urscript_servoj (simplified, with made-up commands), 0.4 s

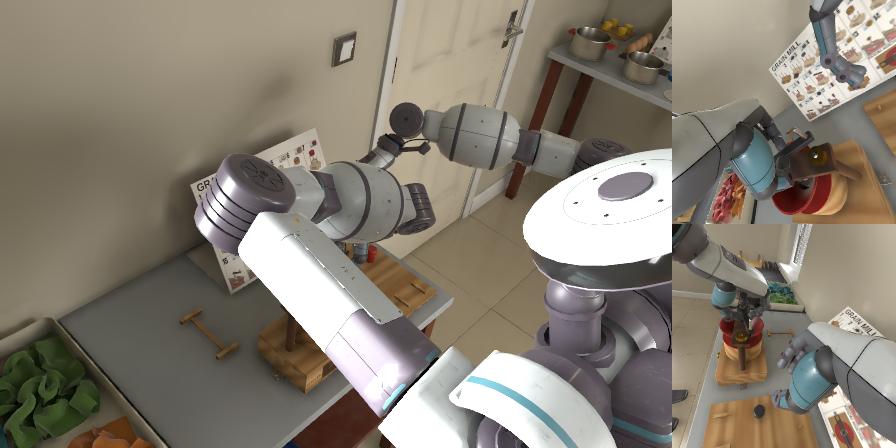R joints 90 62 -73 91 116 -68 -36, 677 -302 1000, -27 14 -95, 47 88 0, 39, tips 21 28 153, 34 88 154, 9 88 155. L joints 124 3 -115 108 65 -98 118, 611 -116 999, 2 29 -96, -95 -28 -11, 4, tips 24 -38 133, 27 -69 136, 9 -56 78. Torso joints 495. Base. Camera -22 675 1992, 47 -59 -65, -72 -69 11
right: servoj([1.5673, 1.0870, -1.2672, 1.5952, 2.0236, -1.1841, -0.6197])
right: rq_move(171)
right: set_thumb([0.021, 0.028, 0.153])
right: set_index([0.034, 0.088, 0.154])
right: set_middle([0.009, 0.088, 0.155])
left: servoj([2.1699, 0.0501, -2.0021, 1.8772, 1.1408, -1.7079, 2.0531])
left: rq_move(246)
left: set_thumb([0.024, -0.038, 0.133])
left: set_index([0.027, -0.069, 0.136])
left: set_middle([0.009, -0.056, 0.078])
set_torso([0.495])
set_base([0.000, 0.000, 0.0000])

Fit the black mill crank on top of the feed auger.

right: rq_move(170)
right: set_index([0.034, 0.088, 0.155])
left: servoj([2.1941, 0.0787, -2.0242, 1.9535, 1.0489, -1.6212, 1.9743])
left: rq_move(255)
left: set_thumb([0.025, -0.047, 0.129])
left: set_index([0.029, -0.059, 0.130])
set_base([0.000, 0.000, 0.0003])
